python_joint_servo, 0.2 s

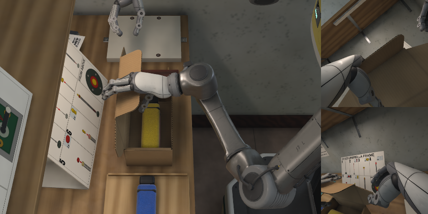R joints 12 30 -3 110 62 -64 35, 621 -237 946, 0 77 -64, 100 0 0, 32, tips 15 26 134, 25 75 135, 7 75 135, -11 75 131. L joints 26 17 -64 97 -43 -71 84, 620 -4 903, 62 0 -79, -79 -1 -62, 104, tips 9 11 133, 25 -111 135, 7 -113 135, -12 -113 131. Torso joints 795. Base. Camera 500 921 1993, 1 -63 -77, -100 -1 -1
right.servo_j([0.212, 0.532, -0.048, 1.916, 1.083, -1.109, 0.611])
right.gripper.move(0.032)
right.move_thumb(0.015, 0.026, 0.134)
right.move_index(0.025, 0.075, 0.135)
right.move_middle(0.007, 0.075, 0.135)
right.move_ring(-0.011, 0.075, 0.131)
left.servo_j([0.462, 0.299, -1.114, 1.688, -0.749, -1.244, 1.461])
left.gripper.move(0.104)
left.move_thumb(0.009, 0.011, 0.133)
left.move_index(0.025, -0.111, 0.135)
left.move_middle(0.007, -0.113, 0.135)
left.move_ring(-0.012, -0.113, 0.131)
torso.move(0.795)
base.move(0.000, 0.000, 0.000)

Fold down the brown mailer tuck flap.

right.servo_j([0.210, 0.533, -0.046, 1.923, 1.082, -1.111, 0.615])
right.move_thumb(0.014, 0.026, 0.134)
right.move_middle(0.007, 0.074, 0.135)
right.move_ring(-0.011, 0.076, 0.131)
left.servo_j([0.452, 0.307, -1.154, 1.561, -0.984, -1.182, 1.662])
left.move_thumb(0.008, 0.010, 0.133)
left.move_index(0.025, -0.112, 0.135)
left.move_middle(0.007, -0.112, 0.135)
torso.move(0.794)
